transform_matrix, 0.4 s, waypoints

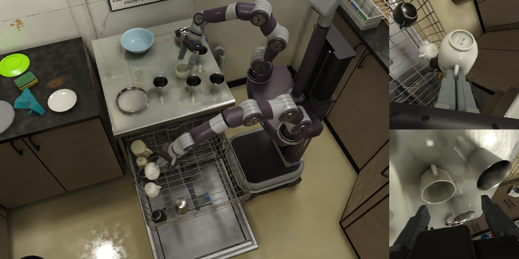R 431 -286 959, 46 30 -84, -18 95 24, 90. L 691 148 834, 55 -15 -82, 61 -59 52, 6. Base. Camera 753 857 2241, -16 -50 -85, -95 31 0
right matrix: -0.870 -0.177 0.460 0.431 -0.038 0.954 0.296 -0.286 -0.492 0.240 -0.837 0.959; gripper: 0.090
left matrix: 0.562 0.615 0.553 0.691 0.793 -0.590 -0.151 0.148 0.234 0.524 -0.819 0.834; gripper: 0.006
base: 0.000 0.000 0.000

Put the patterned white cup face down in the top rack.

right matrix: -0.843 -0.217 0.493 0.413 -0.185 0.976 0.112 -0.305 -0.505 0.003 -0.863 0.951
left matrix: 0.670 0.512 0.537 0.716 0.529 -0.837 0.138 0.179 0.521 0.192 -0.832 0.712; gripper: 0.000
